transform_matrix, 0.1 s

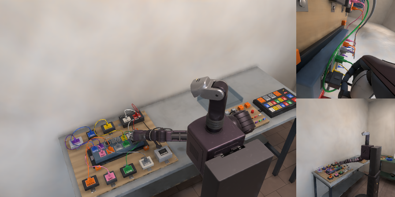R 526 180 93, 88 9 -46, -3 99 14, 0, tips 14 30 91, 16 44 92, 6 38 53, -9 36 47, -18 35 43. Base. Camera -523 495 1311, 70 -28 -65, -42 -91 -6
matrix: -0.466 -0.027 0.885 0.526 0.108 0.990 0.087 0.180 -0.878 0.136 -0.458 0.093; gripper: 0.000; thumb: 0.014 0.030 0.091; index: 0.016 0.044 0.092; middle: 0.006 0.038 0.053; ring: -0.009 0.036 0.047; little: -0.018 0.035 0.043
base: 0.000 0.000 0.000

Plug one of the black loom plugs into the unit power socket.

matrix: -0.464 -0.027 0.885 0.525 0.112 0.990 0.089 0.180 -0.879 0.140 -0.456 0.088; thumb: 0.015 0.037 0.088; index: 0.017 0.038 0.088; middle: 0.006 0.037 0.054
